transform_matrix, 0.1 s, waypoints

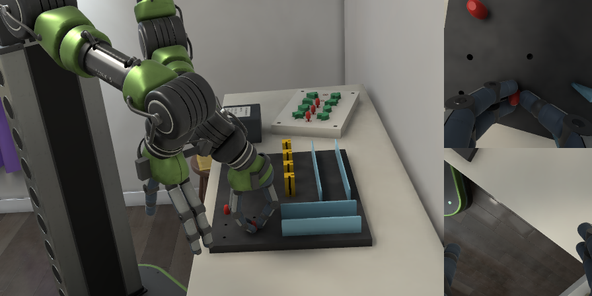R 666 -125 174, 0 0 -100, 100 0 0, 126, tips 0 -75 146, 12 74 147, -12 74 147. L 596 101 35, 0 0 -100, 47 88 0, 1, tips 0 9 145, 12 -9 146, -12 -9 146. Base. Camera 1334 -499 656, -73 53 -42, 63 77 -11
right matrix: 0.000 1.000 -0.003 0.666 1.000 0.000 0.000 -0.125 0.000 -0.003 -1.000 0.174; gripper: 0.126; thumb: 0.000 -0.075 0.146; index: 0.012 0.074 0.147; middle: -0.012 0.074 0.147
left matrix: -0.884 0.467 0.000 0.596 0.467 0.884 0.001 0.101 0.000 0.001 -1.000 0.035; gripper: 0.001; thumb: 0.000 0.009 0.145; index: 0.012 -0.009 0.146; middle: -0.012 -0.009 0.146
base: 0.000 0.000 0.000

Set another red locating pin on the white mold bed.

right matrix: 0.000 1.000 -0.002 0.666 1.000 0.000 0.000 -0.125 0.000 -0.002 -1.000 0.174
left matrix: -0.883 0.469 0.004 0.596 0.469 0.883 -0.002 0.101 -0.004 0.000 -1.000 0.043; gripper: 0.000; thumb: 0.000 0.002 0.142; index: 0.012 -0.003 0.144; middle: -0.012 -0.004 0.144
